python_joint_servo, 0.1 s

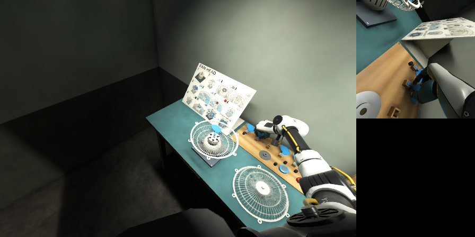R joints 13 50 61 71 -50 -61, 443 -616 27, 11 -24 -97, 91 41 0, 5, tips 15 32 124, 15 61 125, 6 43 74, -10 40 66, -22 39 59. Torso joints 430. Base. Head -15 46. Camera 70 -28 708, 67 -18 -72, -26 -97 0
arm.servo_j([0.229, 0.876, 1.064, 1.241, -0.865, -1.059])
arm.gripper.move(0.005)
arm.move_thumb(0.015, 0.032, 0.124)
arm.move_index(0.015, 0.061, 0.125)
arm.move_middle(0.006, 0.043, 0.074)
arm.move_ring(-0.010, 0.040, 0.066)
arm.move_little(-0.022, 0.039, 0.059)
torso.move(0.430)
base.move(0.000, 0.000, 0.000)
head.move(-0.262, 0.802)

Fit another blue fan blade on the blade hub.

arm.servo_j([0.243, 0.863, 1.036, 1.238, -0.861, -1.083])
arm.move_index(0.015, 0.062, 0.126)
arm.move_little(-0.021, 0.039, 0.059)
head.move(-0.261, 0.802)
